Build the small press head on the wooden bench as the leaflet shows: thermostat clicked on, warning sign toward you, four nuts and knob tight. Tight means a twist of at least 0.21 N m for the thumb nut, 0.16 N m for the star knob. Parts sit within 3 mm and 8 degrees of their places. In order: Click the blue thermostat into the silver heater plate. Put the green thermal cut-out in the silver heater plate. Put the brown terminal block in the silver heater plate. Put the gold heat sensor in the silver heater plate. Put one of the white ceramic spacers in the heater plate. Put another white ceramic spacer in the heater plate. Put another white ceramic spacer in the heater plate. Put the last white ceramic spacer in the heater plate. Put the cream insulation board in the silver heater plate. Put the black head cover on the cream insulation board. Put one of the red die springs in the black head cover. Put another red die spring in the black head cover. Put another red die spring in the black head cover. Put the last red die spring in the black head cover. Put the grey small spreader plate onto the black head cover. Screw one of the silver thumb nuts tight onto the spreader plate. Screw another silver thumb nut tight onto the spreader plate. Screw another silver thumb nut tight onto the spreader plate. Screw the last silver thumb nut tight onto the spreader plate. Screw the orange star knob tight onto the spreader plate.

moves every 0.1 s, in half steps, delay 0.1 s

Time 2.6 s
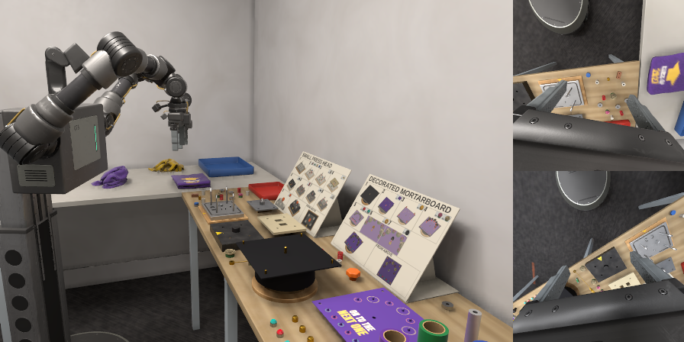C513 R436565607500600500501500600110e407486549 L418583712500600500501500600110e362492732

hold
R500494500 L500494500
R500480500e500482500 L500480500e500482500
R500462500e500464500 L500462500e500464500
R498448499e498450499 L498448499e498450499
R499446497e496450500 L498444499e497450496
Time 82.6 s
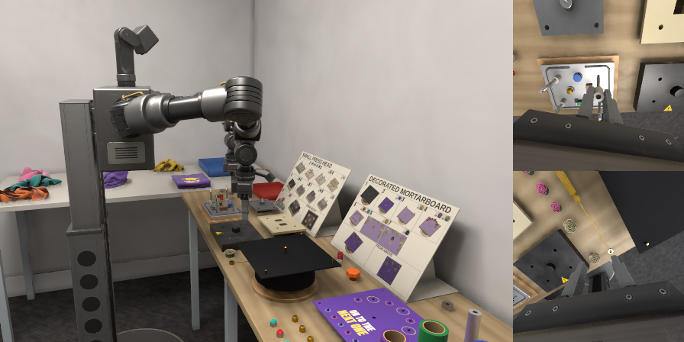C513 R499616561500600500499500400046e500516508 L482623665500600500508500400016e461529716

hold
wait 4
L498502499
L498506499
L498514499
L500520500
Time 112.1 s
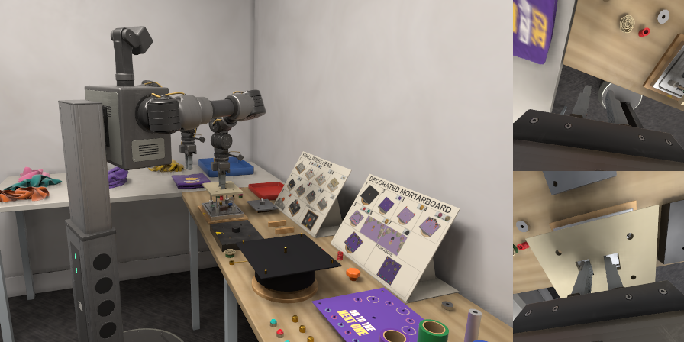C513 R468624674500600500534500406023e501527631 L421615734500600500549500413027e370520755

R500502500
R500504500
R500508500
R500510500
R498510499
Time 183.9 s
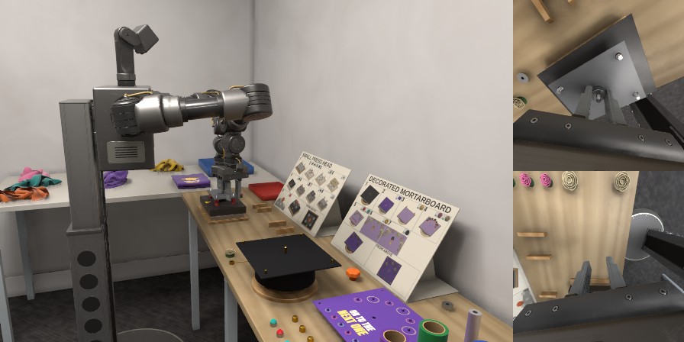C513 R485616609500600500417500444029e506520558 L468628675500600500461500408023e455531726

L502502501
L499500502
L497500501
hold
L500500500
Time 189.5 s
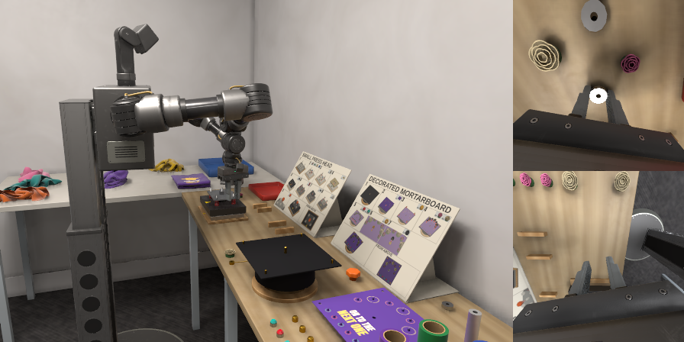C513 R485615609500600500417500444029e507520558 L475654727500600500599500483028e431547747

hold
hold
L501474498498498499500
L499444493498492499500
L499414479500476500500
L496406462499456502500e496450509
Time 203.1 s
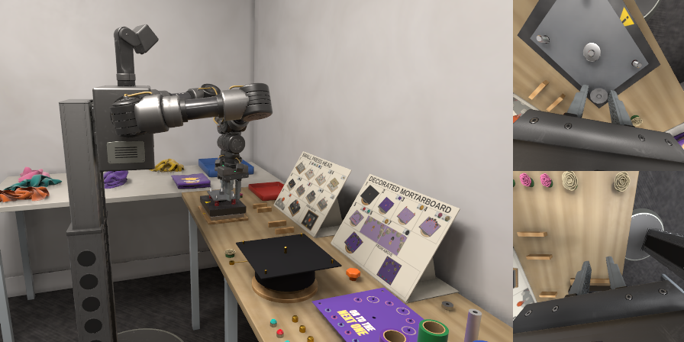C513 R485616609500600500417500444029e506520558 L473629691500600500408500539037e447526735

L500500500500380500500
L500500500500380500500
L500500500500378500500
Re500498500 L500500500500378500500e496510503
L500500500500378500500
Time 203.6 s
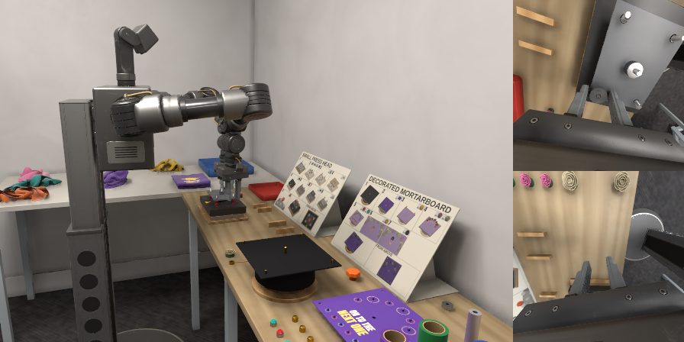C513 R485616609500600500417500444029e506520558 L472629691500600500419500441037e446529736

L500500500500378500500
L498500499500378500500
L500500500502380501500
Re500498500 L500500500502382501500e500508500
L500500500500380500500
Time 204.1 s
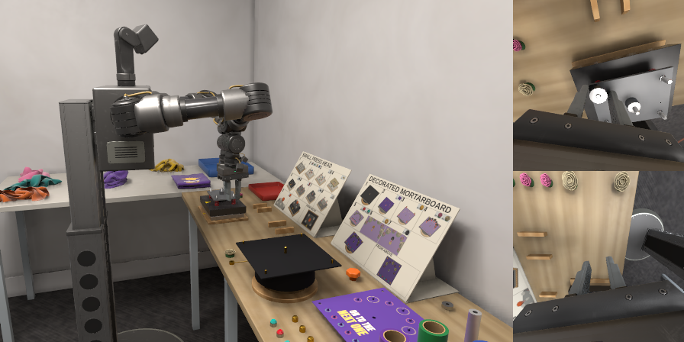C513 R485615609500600500417500444029e506520558 L472629691500600500509500400037e445533737

L501498498500380500500
L498500499500378500500
L500500500500380500500e500508500
L500500500500378500500
L500498500500378500500e500500500
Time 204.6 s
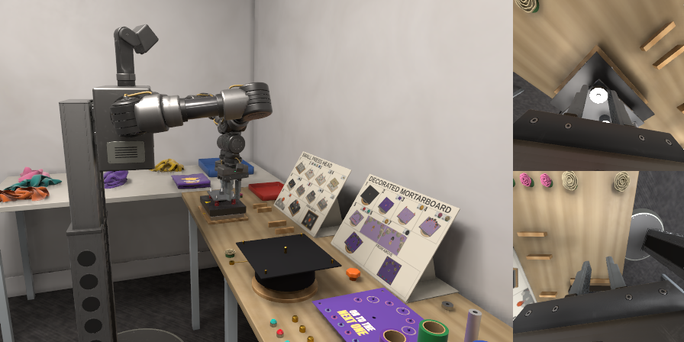C513 R485616609500600500417500444029e506520558 L472629691500600500590500456037e444535738

L498500499500378500500e504494495
L500500500502378501500
L500500500500380500500
L500500500500380500500e496508505
L500500500500380500500e500502500
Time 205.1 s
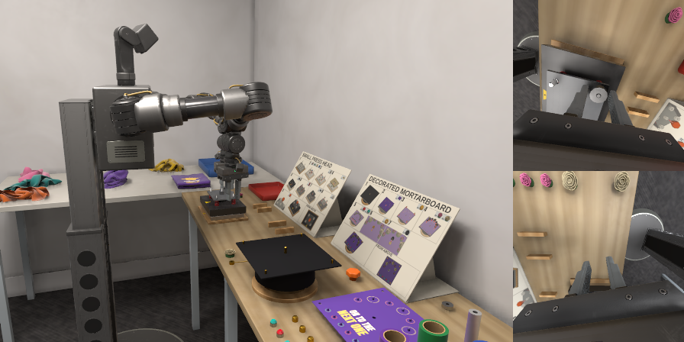C513 R485616609500600500417500444029e506519559 L472629691500600500584500554037e444536738

L500500500500378500500e504490497
L500500500500386500463
L498500499500426500500e504494497
L500500500500468500500
L500498500
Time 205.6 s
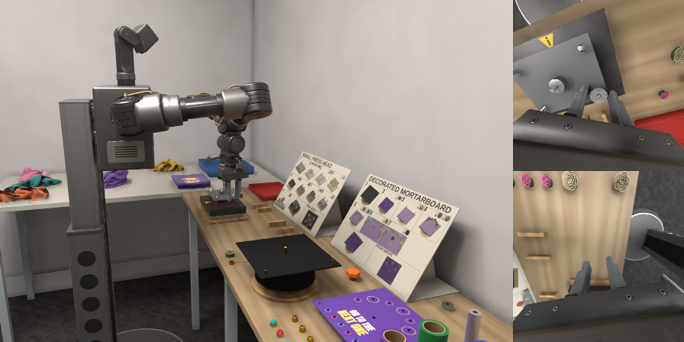C513 R485616609500600500417500444029e506520558 L472629691500600500515500599029e444534738

hold
hold
L500498500500546500500
L500498500500592500500
L500498500500618500500
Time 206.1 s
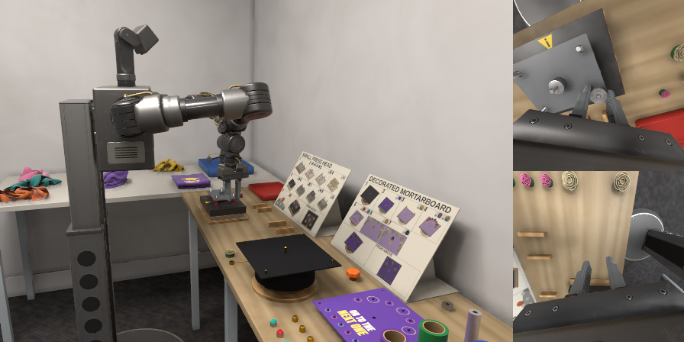C513 R485615609500600500417500444029e506519558 L472629691500600500542500591028e444534738

L500498500500620500500e506486496
L500498500500620500500
L500498500500622500500
L500498500500622500500e506484492
L500498500500620500500
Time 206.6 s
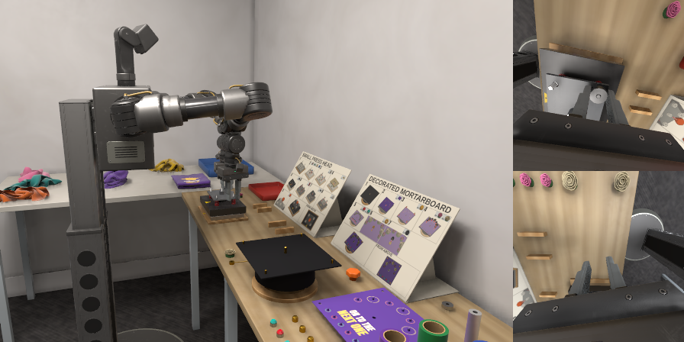C513 R485615609500600500417500444029e506519559 L472629691500600500599500511028e445531737

L500500500500620500500
L500500500500620500500
L500500500500622500500e505486494
L500500500500622500500
L500500500500622500500
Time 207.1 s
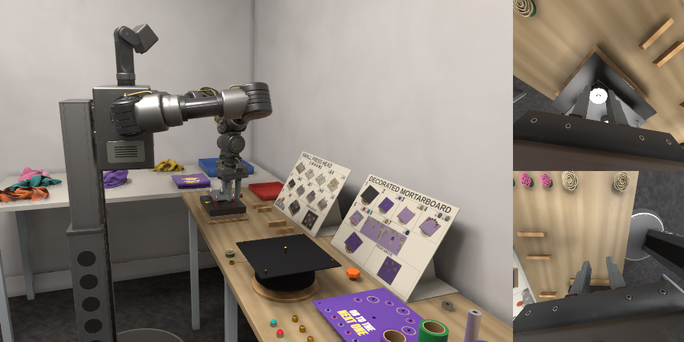C513 R485616609500600500417500444029e506519559 L472629691500600500561500421028e446528736

L500500500500622500500e506486492
L500500500500622500500
L500500500500622500500
L500500500500620500500e500502500
L500500500500620500500
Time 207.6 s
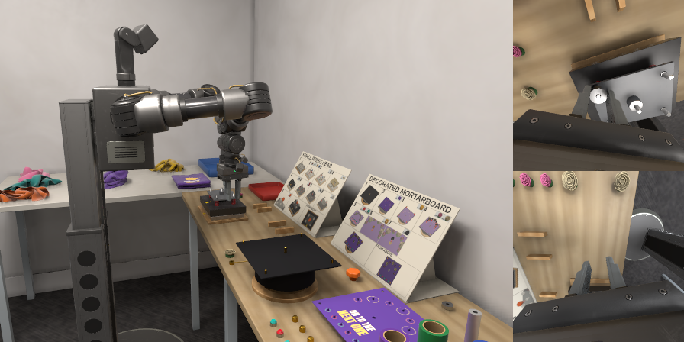C513 R485616609500600500417500444029e506519558 L472630691500600500463500407028e447525734

L500500500501622498500
L500500500501622498500
L501500498500622500500e498506504
L500500500500620500500
L501500498500620500500
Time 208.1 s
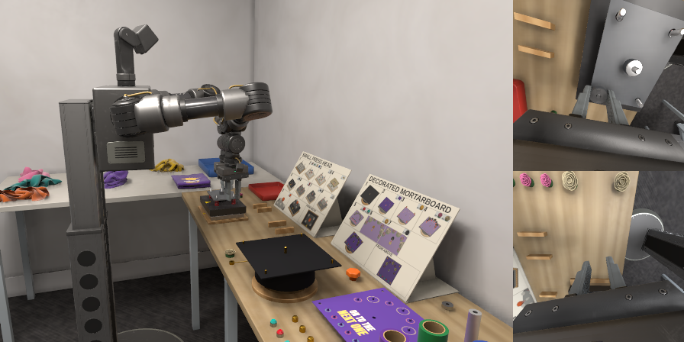C513 R485615609500600500417500444029e506519558 L472630691500600500401500484028e447526735

L500500500500620500500
L500500500500620500500
L500500500500612500514
L500500500500574500509
L500500500500534500500
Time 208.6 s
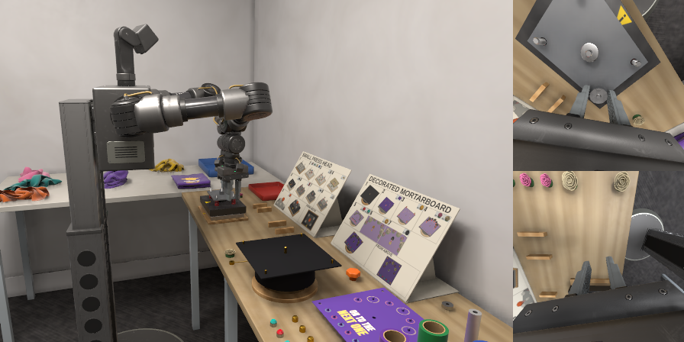C513 R485616609500600500417500444029e506519558 L472630691500600500428500569039e448524734

hold
hold
hold
L500498500500454500500e501498498
L500498500500410500500
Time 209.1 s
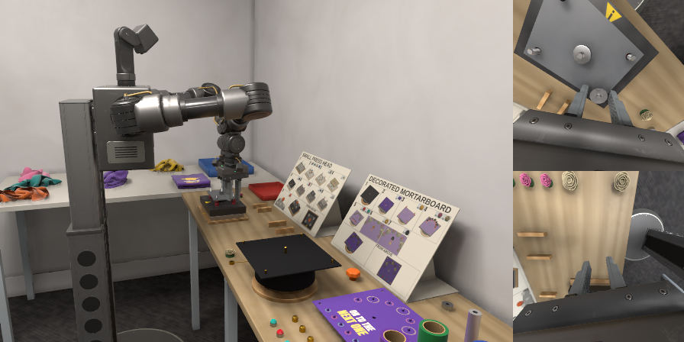C513 R485615609500600500417500444029e506519558 L472630691500600500424500565037e448524733

L500498500500384500500
L498500499500384500500
L498500499500380500500
L500500500500382500500e495514506
L500500500500382500500
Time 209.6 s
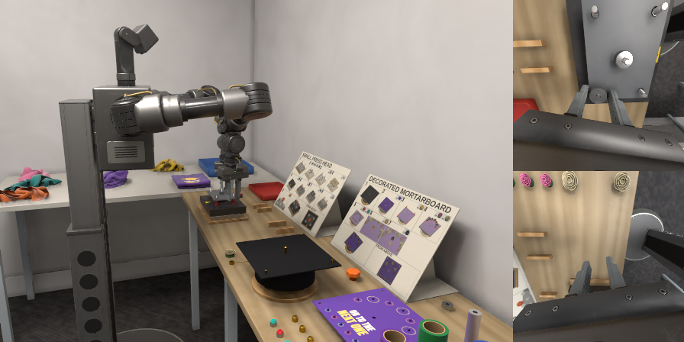C513 R485616609500600500417500444029e506519558 L472629691500600500404500471037e447527735

L500500500500382500500
L500500500500382500500e496510503
L500500500500380500500
L500500500502384501500
L500500500502384501500
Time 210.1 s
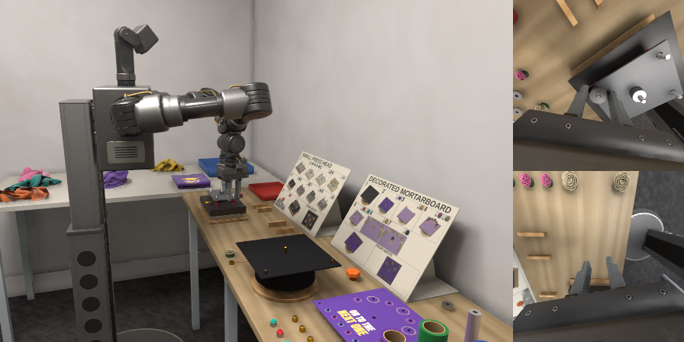C513 R485615609500600500417500444029e506519558 L472630691500600500473500404037e445530736

L501498498500382500500e498510504
L500500500500382500500
L498500499500382500500
L497502501500382500500
L500498500500380500500e496506505
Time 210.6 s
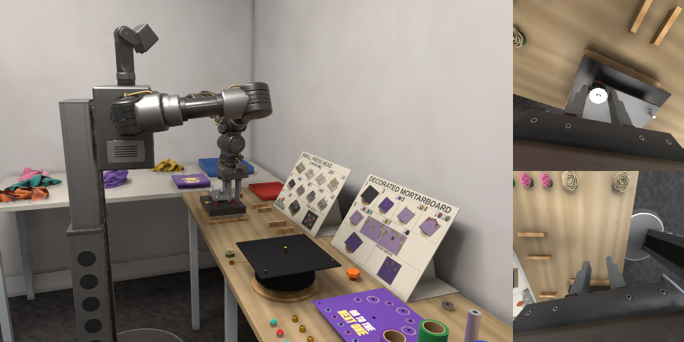C513 R485616609500600500417500444029e506519559 L472629691500600500567500426037e444534738

L500500500500382500500
L501498498502382501500
L500500500502384501500
L500500500500382500500e496510503
L500500500500382500500e504490497
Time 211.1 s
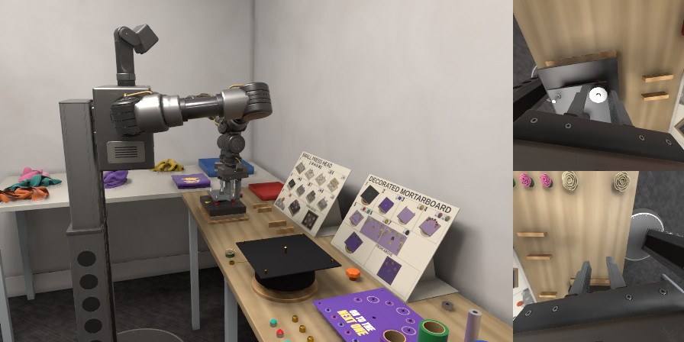C513 R485615609500600500417500444029e506519558 L472629691500600500599500517037e444536738

L500500500500382500500
L500498500500390500463e504494497
L498498499500426500500
L500498500500468500500
L500500500500494500500
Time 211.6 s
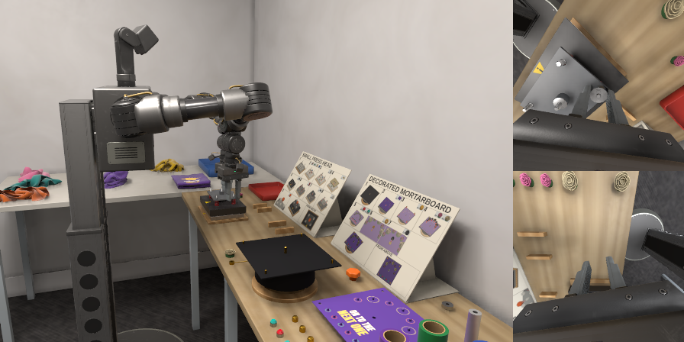C513 R485616609500600500417500444029e506519558 L472629691500600500562500578028e444535738

hold
hold
L500500500500546500500
L500500500500592500500
L500500500500620500500
L500500500500620500500e506484496
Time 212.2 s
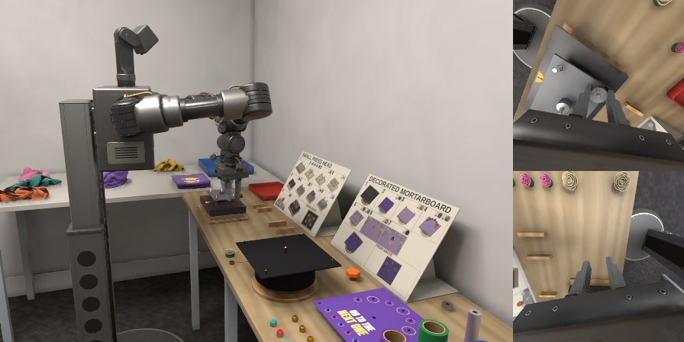C513 R485615609500600500417500444029e506519558 L472629691500600500587500549028e444534738

L500500500500620500500
L500500500500618500500
L500500500500620500500
Re500498500 L500500500500622500500e505484494
L500500500500620500500
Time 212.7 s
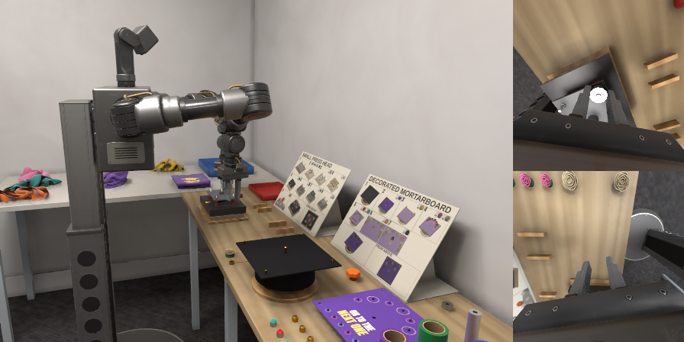C513 R485615609500600500417500444029e506519558 L472629691500600500587500451028e445531737

L500500500500620500500
L500500500500620500500
L500500500500620500500e505486494
L500500500500620500500
L501500498500620500500
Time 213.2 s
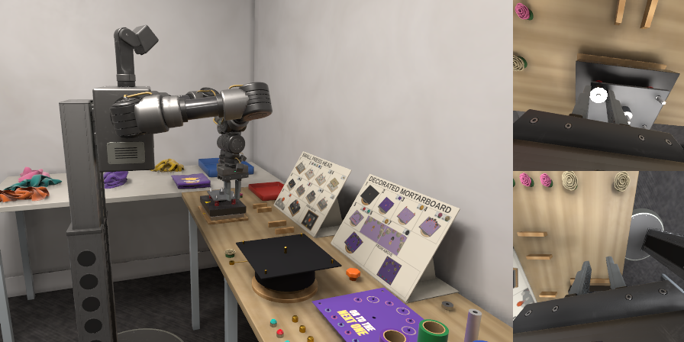C513 R485615609500600500417500444029e506519558 L472629691500600500504500400028e446527735

L501500498500620500500e505486494
L501500498500620500500
L501500498500622500500
L501500498500620500500e499502502
L501500498500620500500
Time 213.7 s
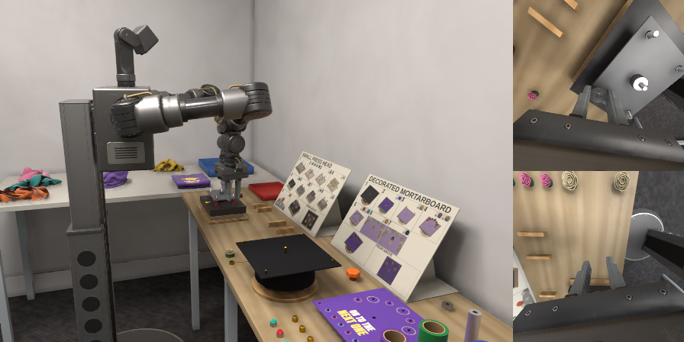C513 R485615609500600500417500444029e506519559 L472629691500600500416500445028e447525734

L501500498500612500500
L501500498500574500500
L501500498500532500500
L501500498500508500500
hold
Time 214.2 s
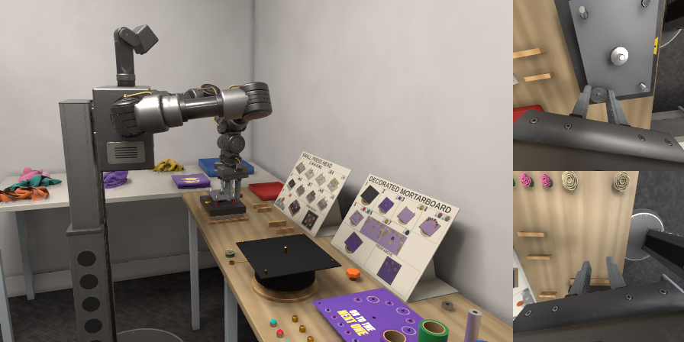C513 R485615609500600500417500444029e506519559 L472629691500600500400500505028e447525734

hold
L501500498500544500500
L501500498500586500500
L501500498500610500500
L501500498500606500500e506484492
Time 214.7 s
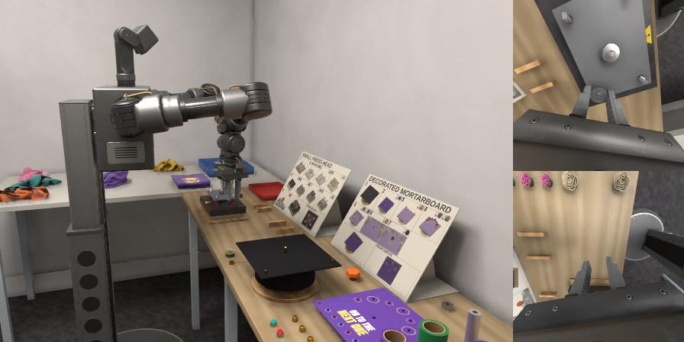C513 R485615609500600500417500444029e506519559 L472629691500600500408500540028e448524734

L500500500500574500500
hold
L500500500500508500500
hold
hold
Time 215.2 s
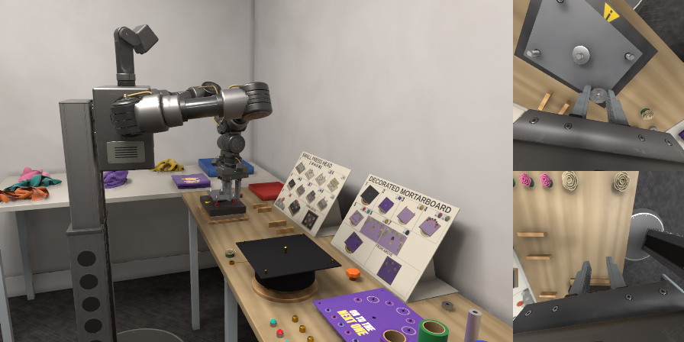C513 R485616609500600500417500444029e506519559 L472629691500600500432500574028e448522733

L500500500500500500515
L500500500500500500511
hold
hold
hold
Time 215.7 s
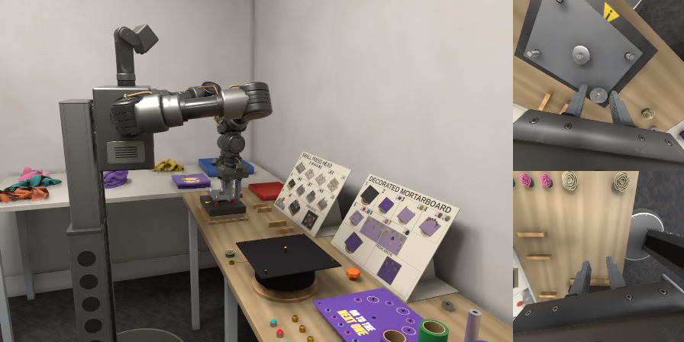C513 R485615609500600500417500444029e506519559 L472630691500600500432500574039e448522733

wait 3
R506500478 L500476504500496500500
R513500455 L500456513500486500500
R520498427 L501458538500460500500
R522498415 L499480562500432500505
R521500426 L500500582500414500500e442524556
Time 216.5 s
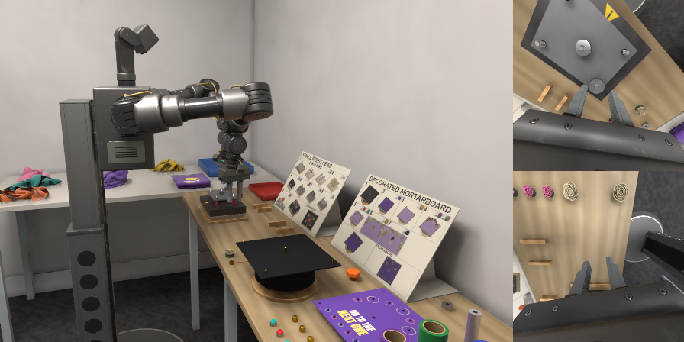C513 R488615599500600500417500444029e507519546 L472623696500600500420500561039e442518738

R516500450 L501512589500408500500e443534552
R508500475 L500522591500408500500
L500524591500408500500
L499526589500408500500
L499528589502406501500
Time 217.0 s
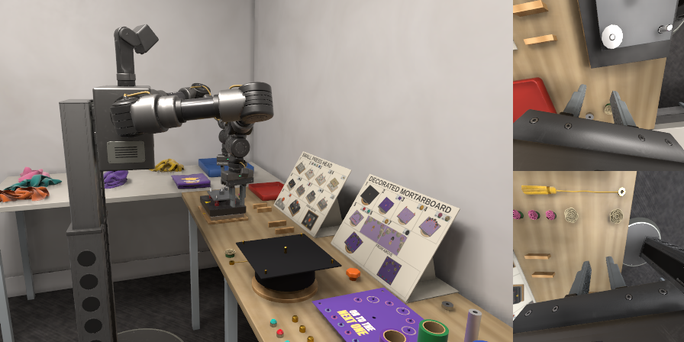C513 R491615590500600500417500444029e507519538 L473627718500600499401500487044e430526749

L500530587503408499500
L499532589503408499500
L499536589501408498500
L499540589500410500500e482530509
L499548584500414500500e489532504
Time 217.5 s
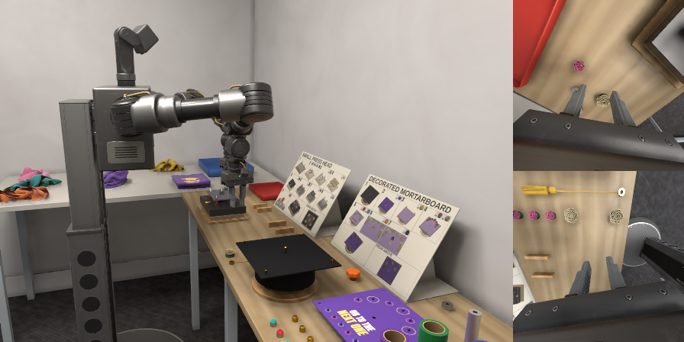C513 R491615590500600500417500444029e507519538 L473635740500600500440500420044e423534753

L501554576501422498500
L500558551503446499500
L501550525501472498500
L502530505
hold
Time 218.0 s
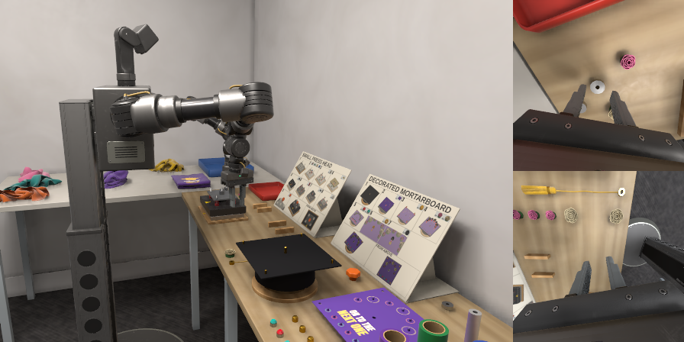C513 R491615590500600500417500444029e507519538 L473648753500600500485500401044e423542752

hold
hold
hold
hold
hold
L500518500
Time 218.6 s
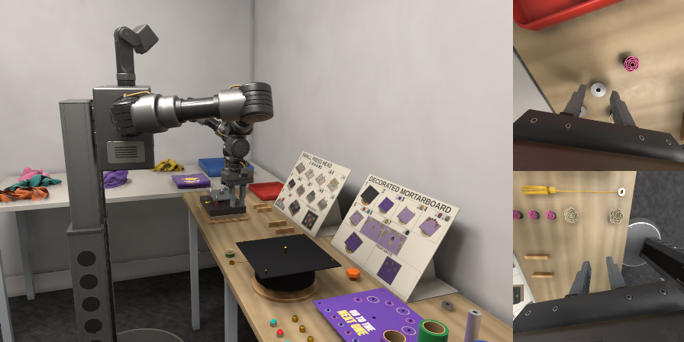C513 R491615590500600500417500444029e507519538 L473648753500600500484500401044e423542753

L500536500499500502479
L498534499
hold
hold
hold
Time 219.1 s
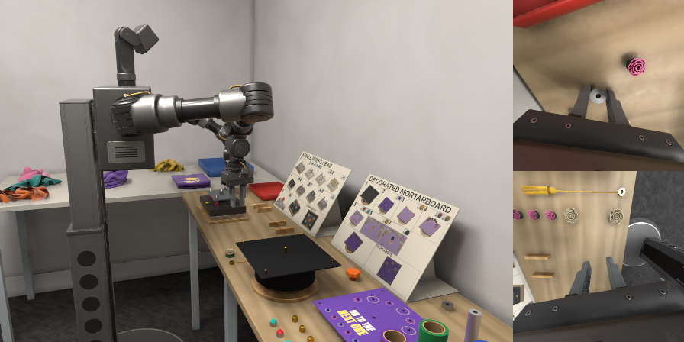C513 R491615590500600500417500444029e507519538 L473653753499600499484499401028e425546751

hold
L500498500501500498492
hold
hold
hold
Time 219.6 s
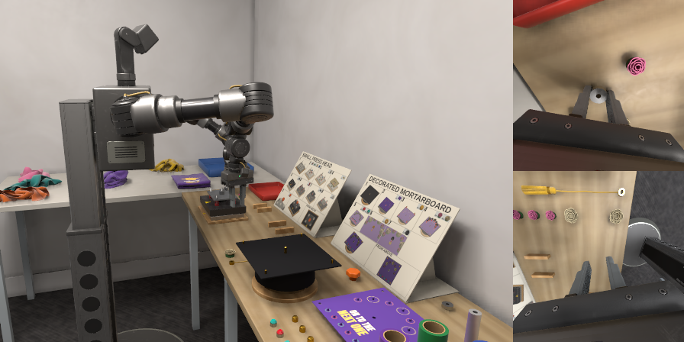C513 R491615590500600500417500444029e507519538 L473653753500600500484500401028e424545751

L500478491502494501500
L499454479502484501500
L498432450500462500500
L491422422499438502500
L489420399499420502500
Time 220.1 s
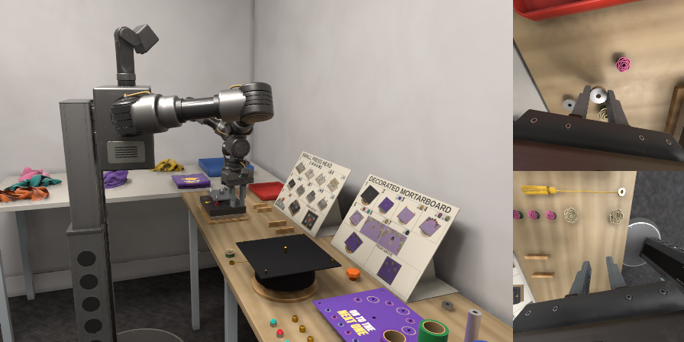C513 R491615590500600500417500444029e507519538 L472642744500600500508500400028e421540754

L489424390499412502500e507472499
L491428386500408500500e520474492
Re500498500 L491432386499410502500e532466484
Re499498502 L491438391497414501500e543450476
L490448402497422501500e544448473
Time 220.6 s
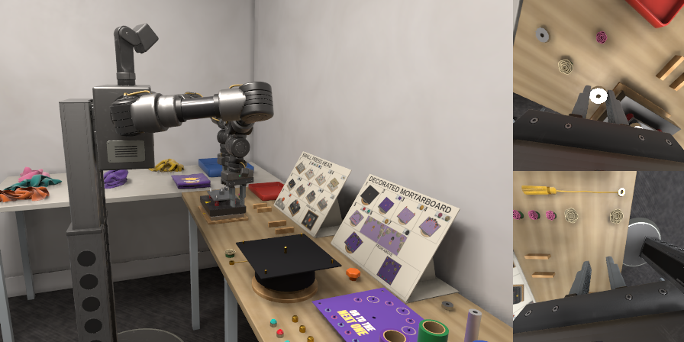C513 R491616590500600500417500444029e507519538 L470625718500600500574500432028e426532752

L494456421499436502500e542458474
L493470446499454502500e530470479
R500498500 L497482470499476502500
L496498489
hold
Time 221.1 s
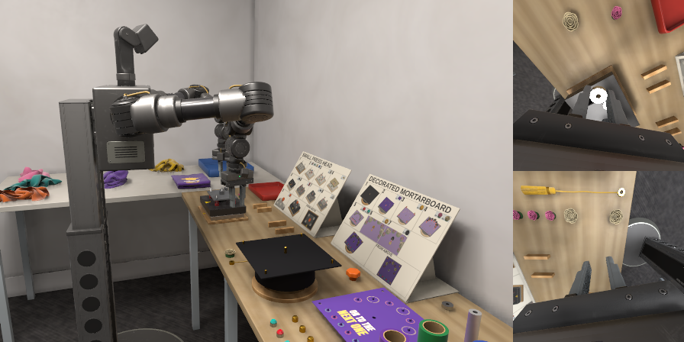C513 R491615590500600500417500444029e507519538 L468618706500600500592500461028e432525747

hold
hold
hold
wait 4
L498496486500488500500
L498492468501474498500
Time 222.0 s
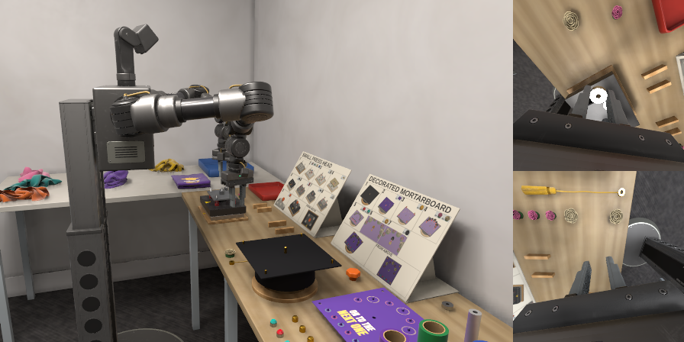C513 R491615590500600500417500444029e507519538 L468618706500600500592500461028e432525747

L497486443501456498500e536476471
L495484424500442500500e549474459
L492486407499426502500e561478448
L489490395499416502500
L490494384500406500500
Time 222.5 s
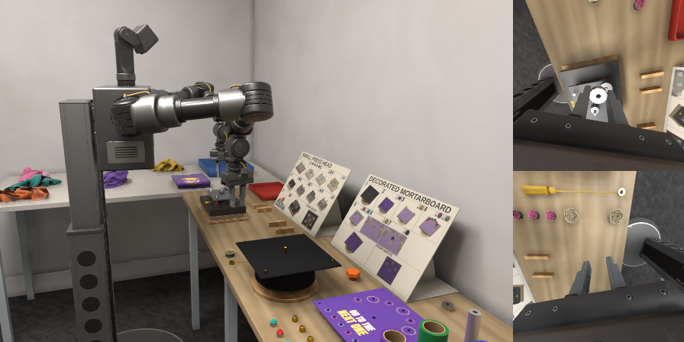C513 R491615590500600500417500444029e507518538 L467615689500600500600500507028e445521736

L488500383500406500500e577488411
L490500393500414500500e569480409
L490502411500426500500e555488420
L493514432498442499500e539512439
L494530453498458499500
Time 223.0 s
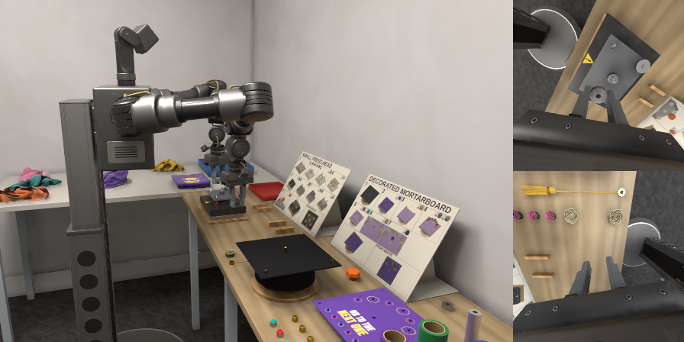C513 R491615589500600500417500444029e507519538 L464615663500600501571499571028e461520716

L498542477499478502500
L500544491499490502500
L499530497
hold
hold
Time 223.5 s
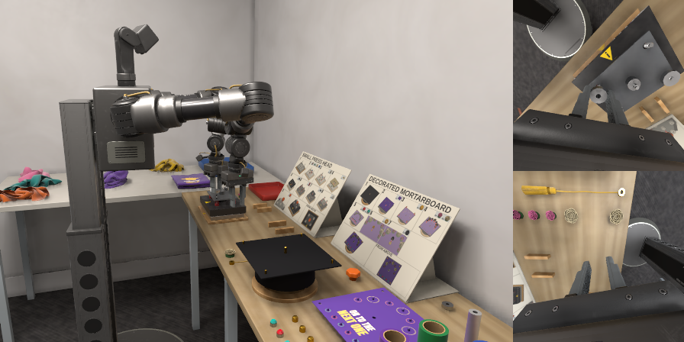C513 R491615590500600500417500444029e507519538 L464624658499600500559500580028e463527712

L500500500
hold
hold
hold
hold
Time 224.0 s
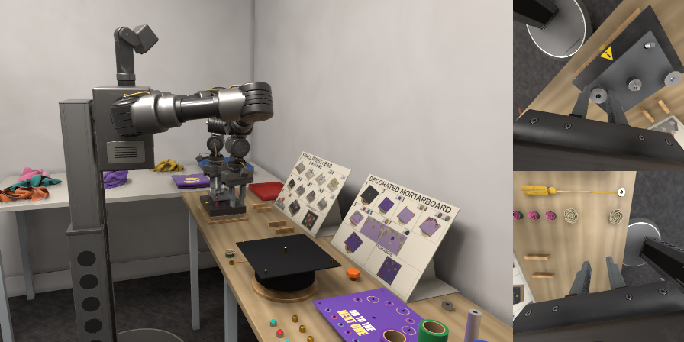C513 R491615590500600500417500444029e507519538 L464624658499600500560500580028e463527712

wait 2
L499502502501500498500
L499506502
L497510501
L498510499
L500510500
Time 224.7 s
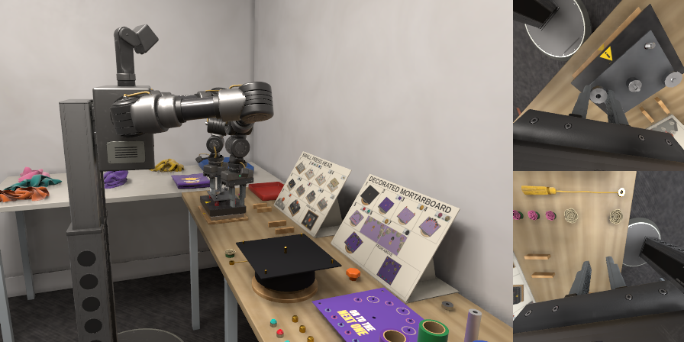C513 R491615590500600500417500444029e507519538 L464625659500600500560500580028e463529712

L500510500
L500512500
L500512500
L500510500
L498508499
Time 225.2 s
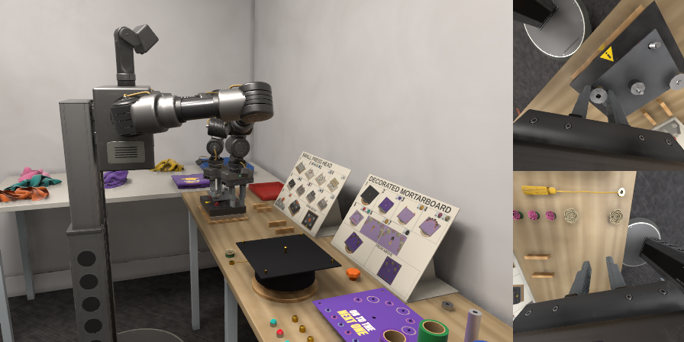C513 R491615590500600500417500444029e507519538 L464628659500600500559500580028e463531712

hold
hold
L498500499500546500500
Re501500498 L498502499500592500500e501492498
L498502499500618500500
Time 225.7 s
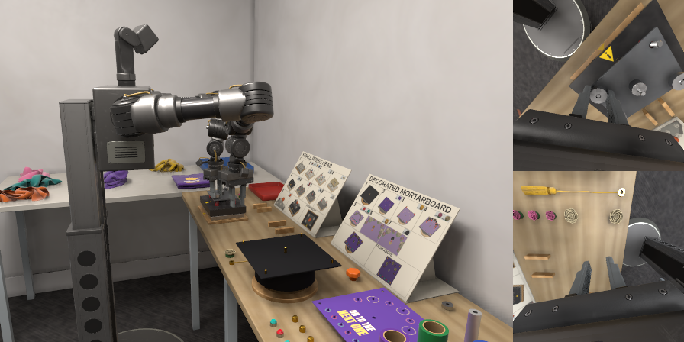C513 R491615590500600500417500444029e507519538 L464629659500600500573500568028e463531712

L498502499500620500500
L498502499500622500500e502492496
L498502499500620500500
L498502499500622500500
L498502499500622500500e502492496
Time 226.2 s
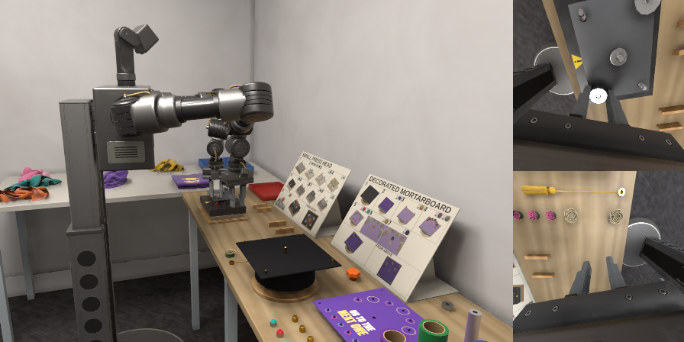C513 R491615590500600500417500444029e507519538 L464629659500600500597500474028e464529711

L498502499500622500500
L497502501500620500500
L497502501500622500500e503488490
L497502501500622500500
L497502501500622500500
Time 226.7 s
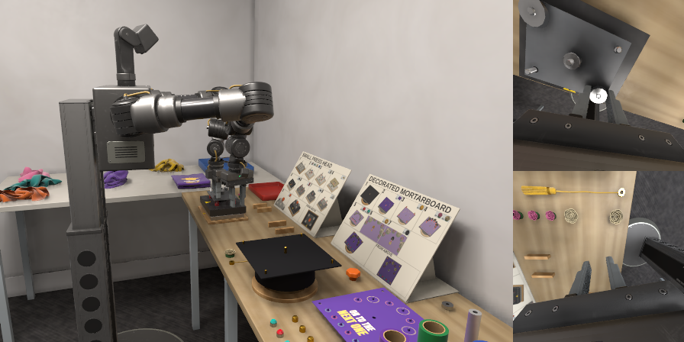C513 R491616590500600500417500444029e507519538 L464629658500600500528500404028e464526710

L497502501500622500500
L497502501500620500500e504488493
L497502501502622501500
L497502501502622501500
L497502501500620500500
